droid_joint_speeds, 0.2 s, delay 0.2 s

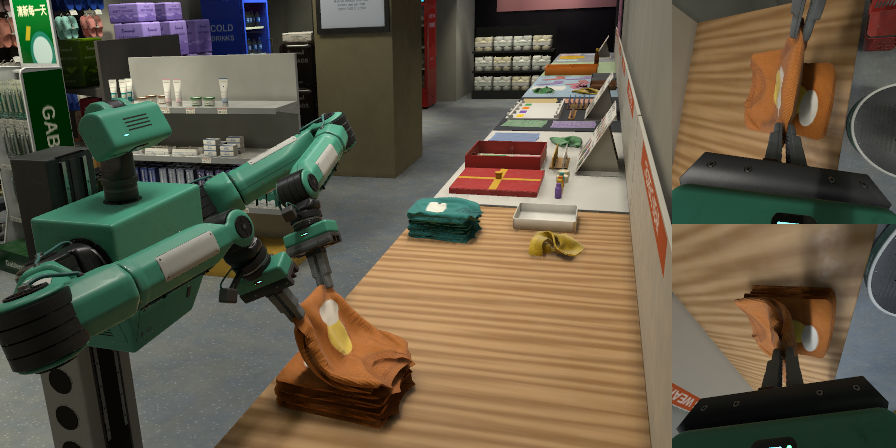R joints 110 50 -92 131 -94 67 -9, 491 -107 196, 41 35 -84, -90 1 -43, 6. L joints 120 38 -103 127 -92 59 -2, 493 40 196, 39 -36 -85, -91 2 -42, 6. Torso joints 503. Base. Camera 980 -1156 727, -34 89 -30, 94 34 -5

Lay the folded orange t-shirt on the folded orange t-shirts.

[-0.12, 0.02, -0.16, 0.24, -0.46, -0.06, 0.28, 0.94, -0.15, -0.01, -0.10, 0.24, -0.54, 0.00, 0.39, 0.94, 0.000, 0.000, 0.000, 0.00]
